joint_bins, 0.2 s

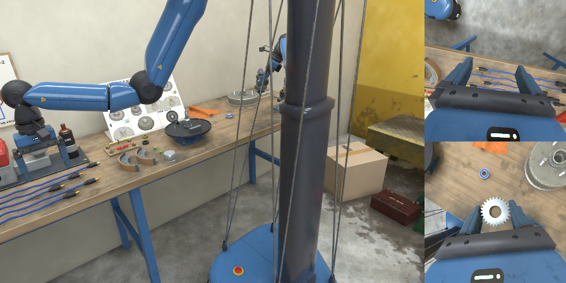R joints 42 -4 114 32 -102 110, 410 -361 196, 41 32 -85, 60 -80 -1, 59. L joints 72 27 76 0 -103 -72, 242 703 181, 0 0 -100, 0 100 0, 94. Torso joints 815. Base. Camera -630 731 569, 74 -52 -43, -61 -79 -8

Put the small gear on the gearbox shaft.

142 135 134 126 123 142 134 128 128 128 128 128 128 255 128 128 128 128
